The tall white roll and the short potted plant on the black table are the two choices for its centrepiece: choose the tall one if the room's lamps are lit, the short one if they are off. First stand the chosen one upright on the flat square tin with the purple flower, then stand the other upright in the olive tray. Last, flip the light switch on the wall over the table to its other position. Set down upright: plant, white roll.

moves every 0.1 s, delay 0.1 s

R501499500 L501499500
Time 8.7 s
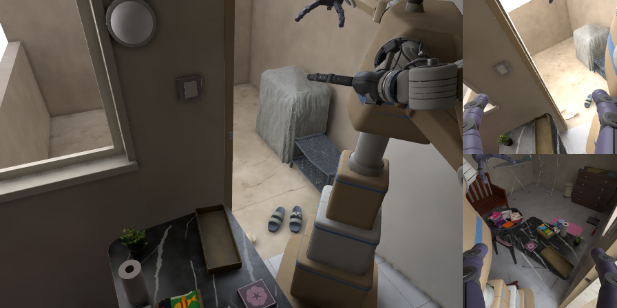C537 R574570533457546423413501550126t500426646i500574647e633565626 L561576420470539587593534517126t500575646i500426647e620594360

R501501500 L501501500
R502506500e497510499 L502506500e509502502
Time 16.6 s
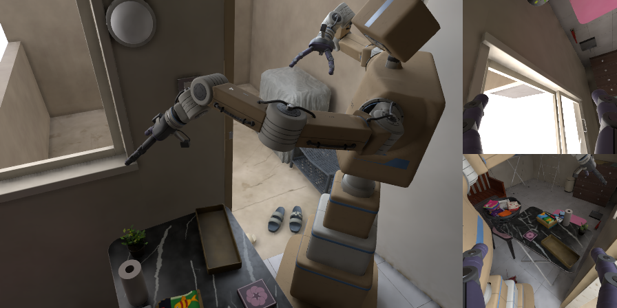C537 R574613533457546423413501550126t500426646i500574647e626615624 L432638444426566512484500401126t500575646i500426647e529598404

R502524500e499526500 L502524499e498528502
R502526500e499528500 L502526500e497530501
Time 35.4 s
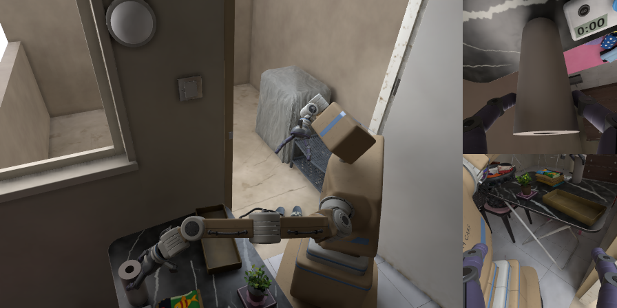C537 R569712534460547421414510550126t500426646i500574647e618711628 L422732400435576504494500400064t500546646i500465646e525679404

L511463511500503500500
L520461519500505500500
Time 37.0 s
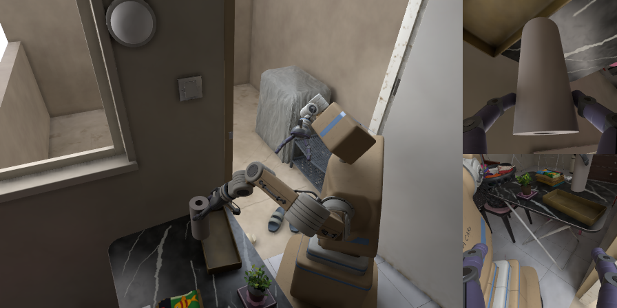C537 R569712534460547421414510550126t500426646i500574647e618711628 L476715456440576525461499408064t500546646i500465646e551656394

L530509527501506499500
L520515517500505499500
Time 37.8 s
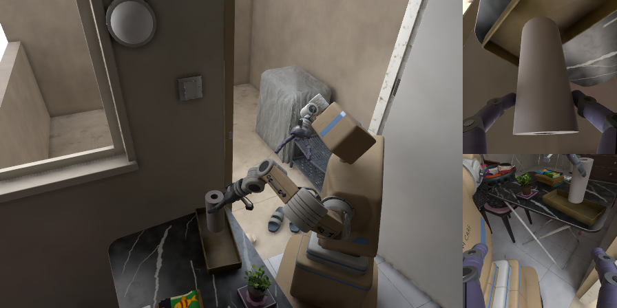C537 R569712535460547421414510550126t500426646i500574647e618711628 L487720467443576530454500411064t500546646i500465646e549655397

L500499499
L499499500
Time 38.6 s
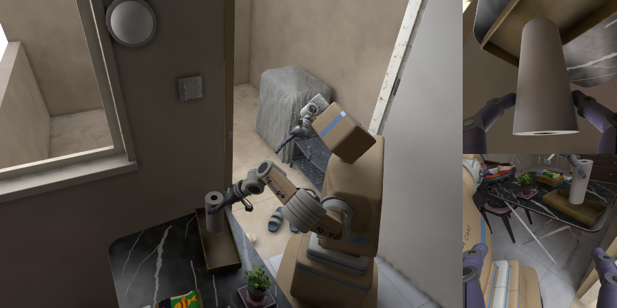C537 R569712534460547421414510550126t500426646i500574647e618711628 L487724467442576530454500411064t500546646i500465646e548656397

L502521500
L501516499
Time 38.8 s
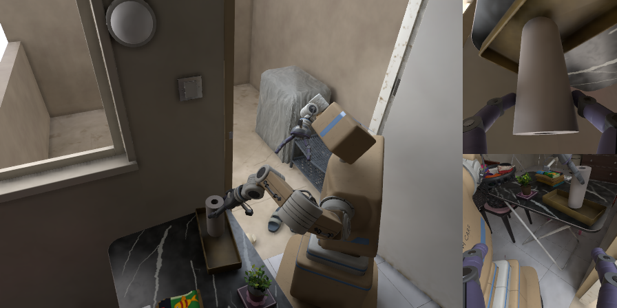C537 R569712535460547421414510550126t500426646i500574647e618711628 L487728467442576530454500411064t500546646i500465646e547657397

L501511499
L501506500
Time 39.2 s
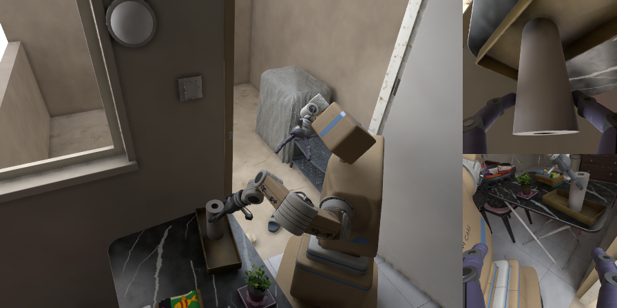C537 R569712534460547421414510550126t500426646i500574647e618711628 L487733467442576530454500411064t500546646i500465646e544659398

hold
Lt500491500i500512498
Lt500497500i500504500
Lt500501500i500499500
Lt500503500i500497500
Lt500505500i500496500
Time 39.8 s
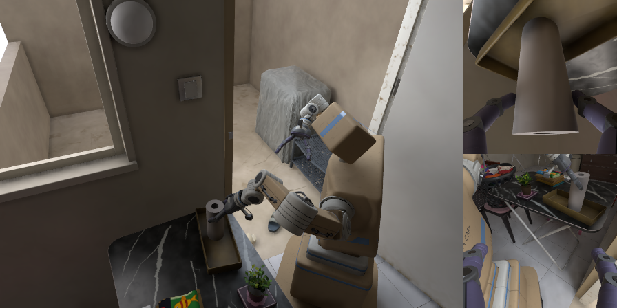C537 R569712535460547421414510550126t500426646i500574647e618711628 L487733467442576530454500411067t500547646i500463646e544659398

Lt500513500i500482500
L501499500t500508500i500482500
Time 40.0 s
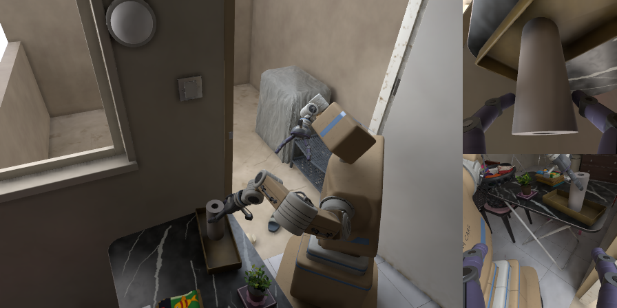C537 R569712535460547421414510550126t500426646i500574647e618711628 L487733467442576530454500411072t500550646i500461646e544659398

Lt500502500i500488500
hold
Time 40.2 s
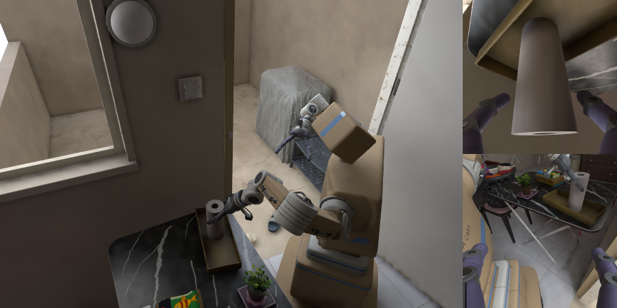C537 R569712535460547421414510550126t500426646i500574647e618711628 L487733467442576530454500411093t500557646i500448647e544659398

hold
hold
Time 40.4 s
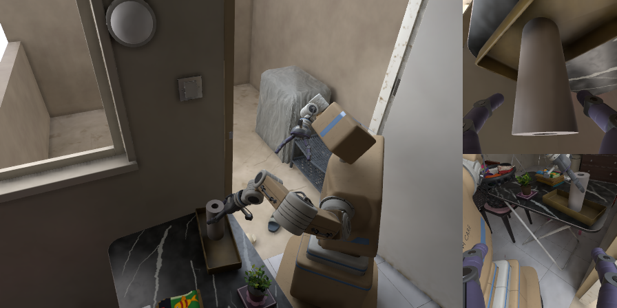C537 R569712535460547421414510550126t500426646i500574647e618711628 L487733467442576530454500411091t500554646i500446647e544659398

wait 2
L511485494501501499500t500487500i500512500
L521470488504502498500
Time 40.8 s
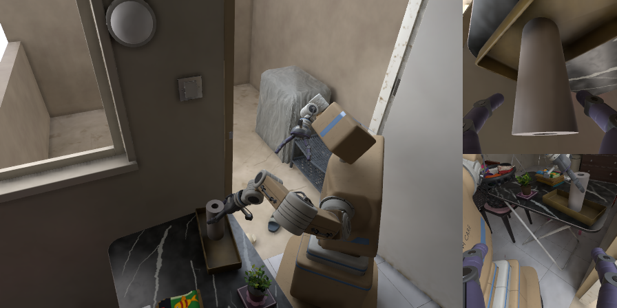C537 R569712535460547421414510550126t500426646i500574647e618711628 L488731467443576531454501411087t500552646i500448647e545658396

L524457486509504495500i500512500
L519451488512506492500t500496500i500512500
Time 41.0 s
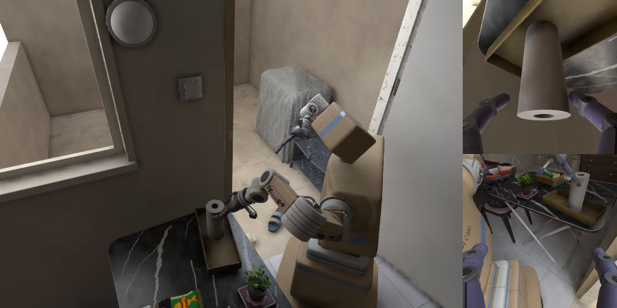C537 R570712535460547421414510550126t500426646i500574647e618711628 L493723464445576536452507413069t500542646i500457647e551660388

L508446495515507491500t500498500i500512500
L498445501516506491500t500497500i500512500
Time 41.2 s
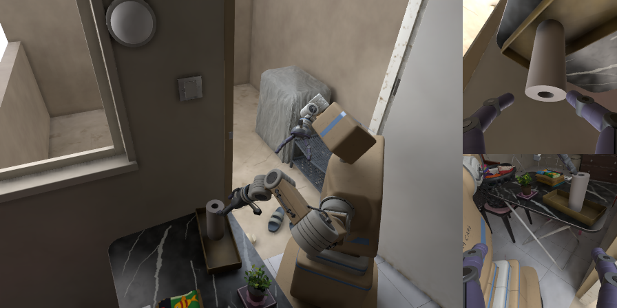C537 R570712534460547421414510550126t500426646i500574647e618711628 L496712463452574547448519417061t500541646i500464647e555663381

L490447506517504491500t500489500i500512500
L487448509517503492500t500488500i500512500e492502503
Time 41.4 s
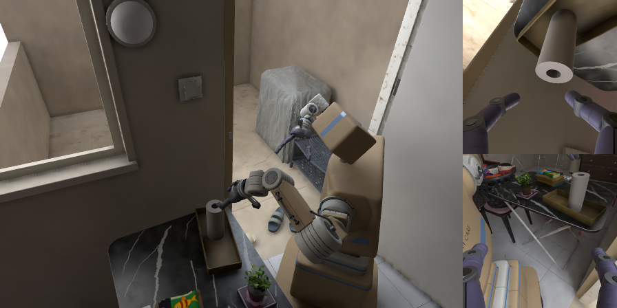C537 R569712534460547421414510550126t500426646i500574647e618711628 L494701464459571557447532421051t500538646i500470647e556664380

L486452510517502492500t500488500i500512500
L486454511518501493500t500488500i500512500
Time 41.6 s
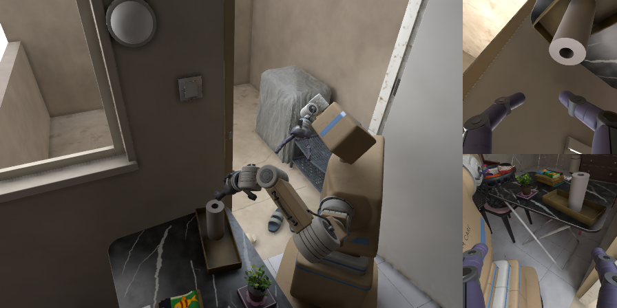C537 R569712534460547421414510550126t500426646i500574647e618711628 L491691466464566566448544427035t500529646i500477647e554664381

L486455512518500494500t500488500i500512500
L486455513519500494500t500488500i500506500
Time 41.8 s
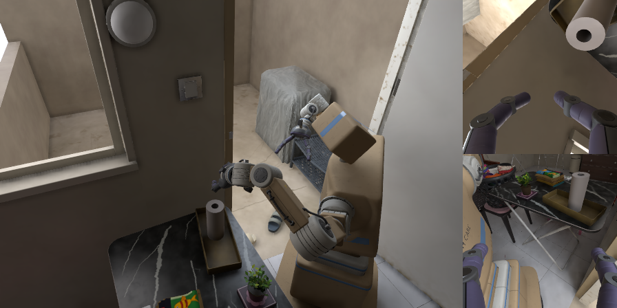C537 R569712534460547421414510550126t500426646i500574647e618711628 L488682469467559574451556433021t500522646i500484647e552664383

L487457514519499494500
L489460515519499495500t500497499i500507498
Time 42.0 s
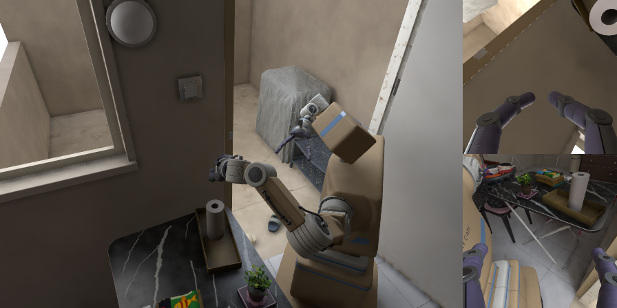C537 R569712534460547421414510550126t500426646i500574647e618711628 L485673472469550581454566441012t500515646i500487647e550664385

L490461515519498496500t500496500i500502500
L490461515520498496500t500497499i500505498
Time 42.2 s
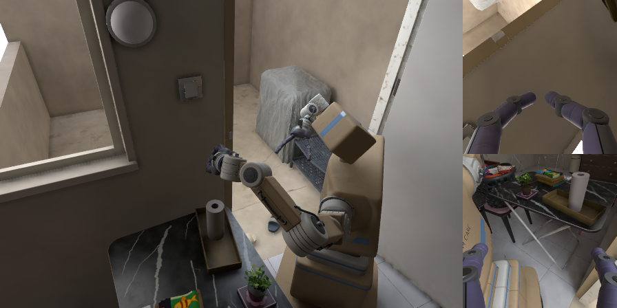C537 R569712534460547421414510550126t500426646i500574647e618711628 L483665475470541586457575450008t500514646i500490646e548665386

L491462515520498496500t500498501i500499501
L491464516520498496500t500499499i500504498
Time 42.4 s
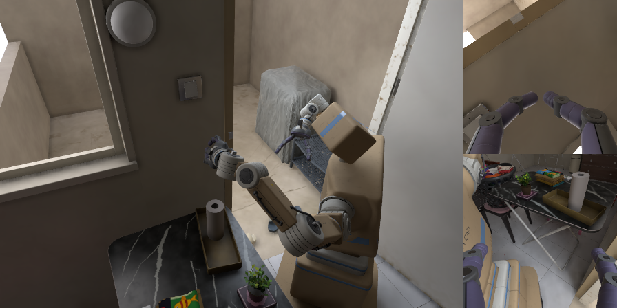C537 R569712534460547421414510550126t500426646i500574647e618711628 L480657479470529591460582460005t500512645i500491646e545666387

L492465516520497497500t500500501i500498501
L493466517520497498500
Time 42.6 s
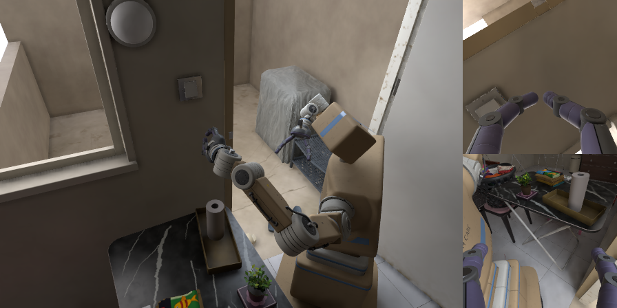C537 R569712534460547421414510550126t500426646i500574647e618711628 L479652481469521593462587468004t500512645i500491646e544667387

L493467517520497498500
L493469518519497498500
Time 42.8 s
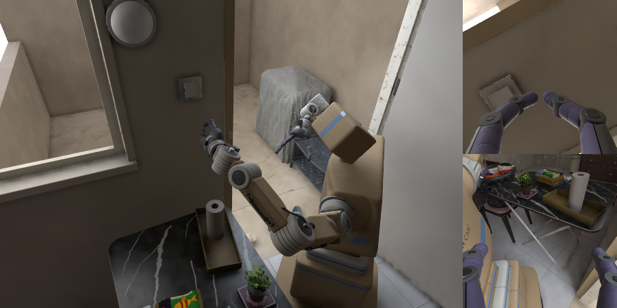C537 R569712534460547421414510550126t500426646i500574647e618711628 L476643486467506594465592482006t500512646i500489646e540669389

L493471519519497499500
L493472520520496499500
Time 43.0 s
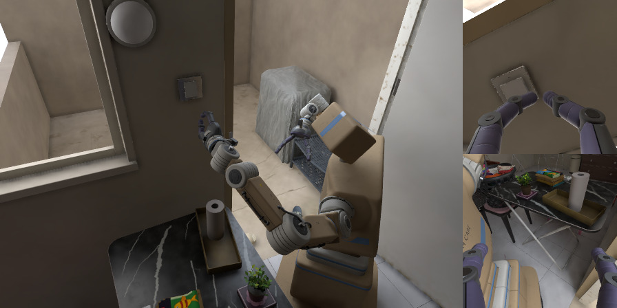C537 R569712534460547421414510550126t500426646i500574647e618711628 L475636489465494594466594494006t500512646i500489647e538670391

L492475522520496499500
L492477523520497500500
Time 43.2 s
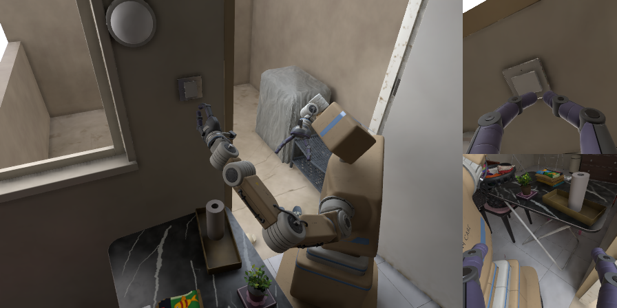C537 R569712534460547421414510550126t500426646i500574647e618711628 L473631494463481591467594506006t500512646i500489647e535671394

L493484522517497501500
L494490519514497501500
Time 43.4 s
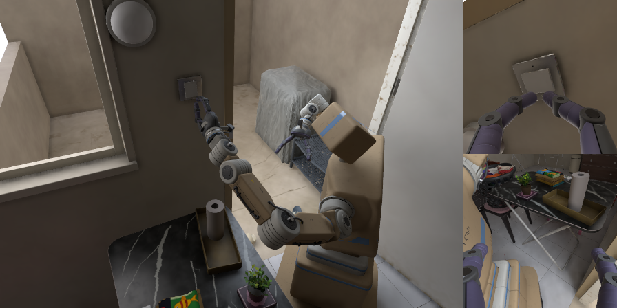C537 R569712535460547421414510550126t500426646i500574647e618711628 L471627498461470587467593517006t500512646i500489647e532672398

L498496512508498500500
hold
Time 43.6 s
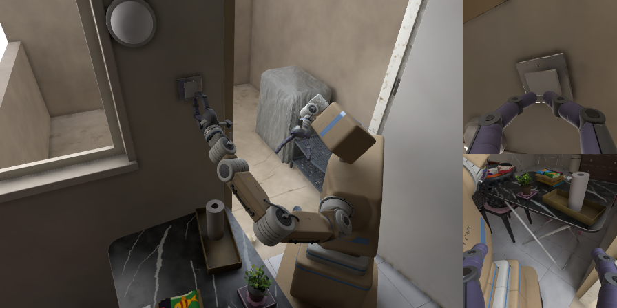C537 R569712535460547421414510550126t500426646i500574647e618711628 L469626501460465585467592522006t500512646i500489647e531673400

hold
L501499500
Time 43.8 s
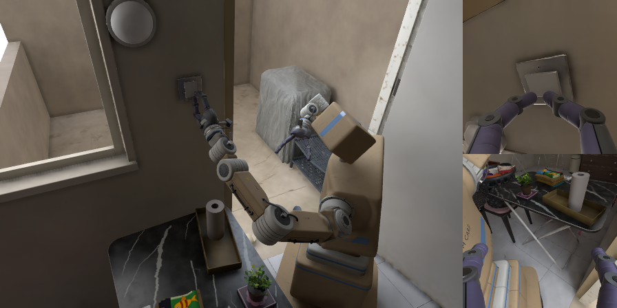C537 R569712534460547421414510550126t500426646i500574647e618711628 L470626501460464584467591523006t500512646i500489647e530673400

hold
L500499502
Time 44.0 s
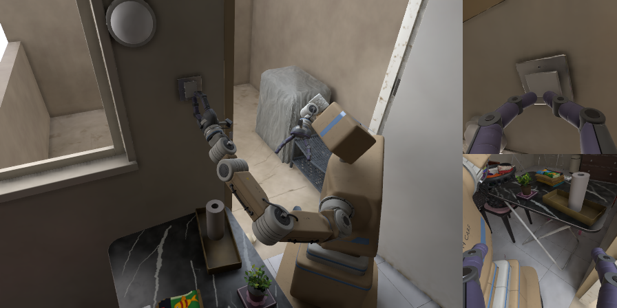C537 R569712534460547421414510550126t500426646i500574647e618711628 L470626501460464584467591523006t500512646i500489647e530673401

L500498504
L499498505
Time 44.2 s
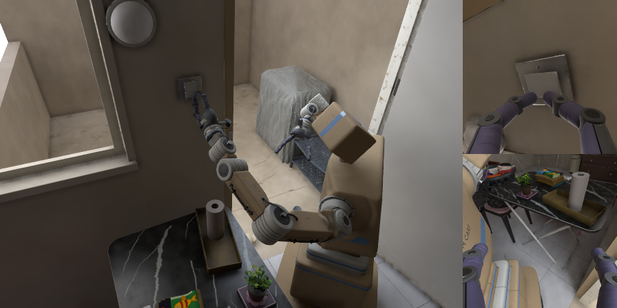C537 R569712534460547421414510550126t500426646i500574647e618711628 L469626502460464584467591523006t500512646i500489647e530673401

L499498505
L499499505
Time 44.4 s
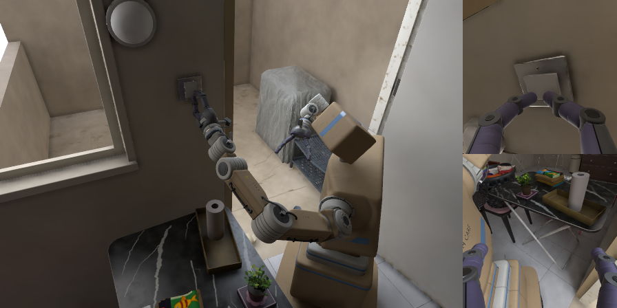C537 R569712535460547421414510550126t500426646i500574647e618711628 L469626503459464584467591523006t500512646i500489647e530673403

L499499505
L499499505
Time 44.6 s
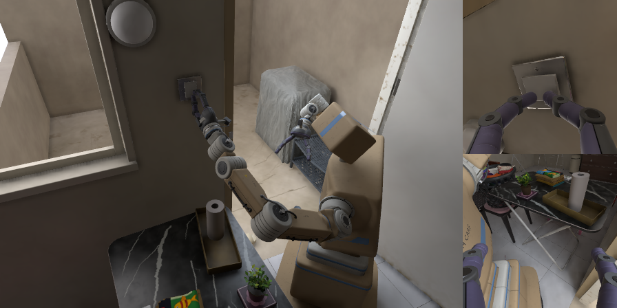C537 R569712535460547421414510550126t500426646i500574647e618711628 L468626504459464584467591523006t500512646i500489647e529672404

L500498505
L500498505
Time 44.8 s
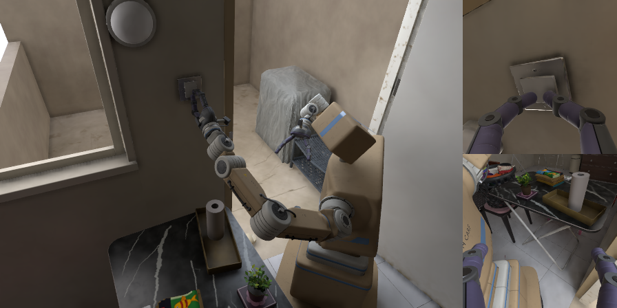C537 R569712534460547421414510550126t500426646i500574647e618711628 L468626506459464584467591523006t500512646i500489647e529672405

L499498505
L499498506t500501500
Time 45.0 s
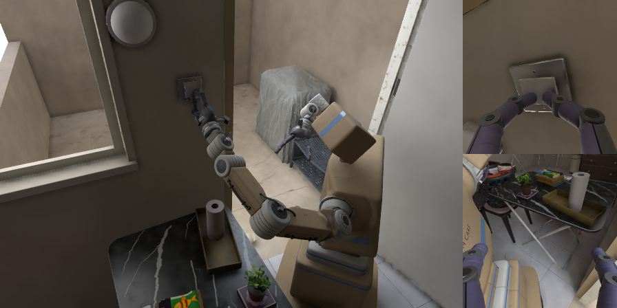C537 R569712534460547421414510550126t500426646i500574647e618711628 L467626506459464584467591523004t500510645i500489647e529672406

L499499507
L499499508t500504502
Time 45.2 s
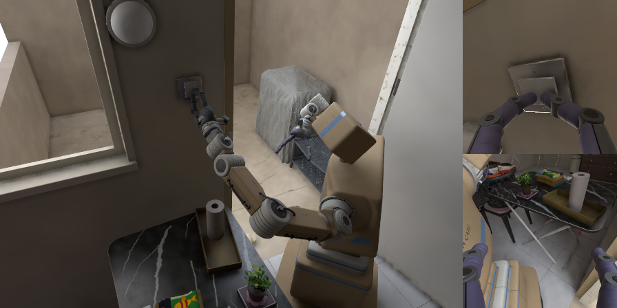C537 R569712534460547421414510550126t500426646i500574647e618711628 L467626507459464584467591523002t500508644i500489647e528672406

L499498509t500506503
L499498511t500508504
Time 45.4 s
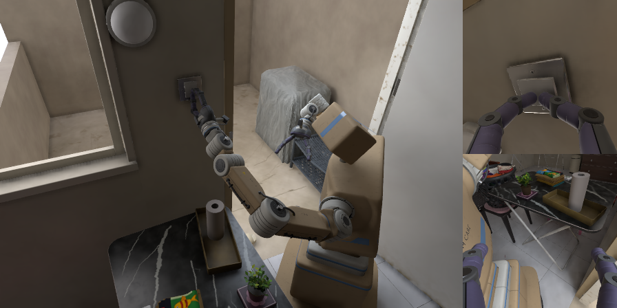C537 R569712534460547421414510550126t500426646i500574647e618711628 L467626507459464584467591523000t500505643i500489647e528672407

L499499512t500511505
L502499501t500513506
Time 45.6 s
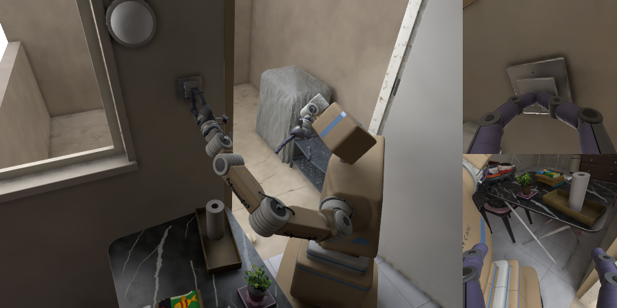C537 R569712534460547421414510550126t500426646i500574647e618711628 L466626508459464584467591523000t500505643i500489647e528672408

Lt500514506
Lt500514505
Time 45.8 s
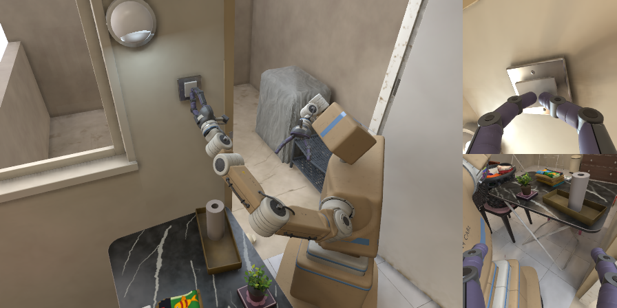C537 R569712535460547421414510550126t500426646i500574647e618711628 L467625507460464584466591523004t500509645i500488647e528672407

L501500503t500512504
Lt500512504
